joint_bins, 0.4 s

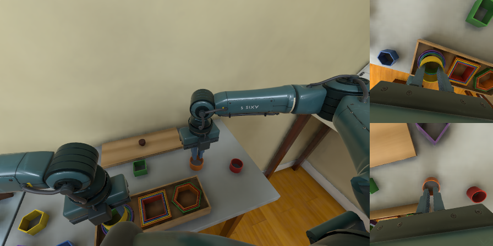R joints 83 47 -95 111 -99 81 -114, 416 -175 57, 0 1 -100, 0 -100 -1, 11. L joints 87 35 -101 130 -100 81 -79, 305 92 70, 0 0 -100, 9 -100 0, 30. Torso joints 386. Base. Camera 109 -27 502, 71 -24 -66, -32 -95 0

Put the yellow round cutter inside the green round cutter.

128 128 128 128 128 128 128 25 126 127 127 127 125 127 128 81 128 128 128 128
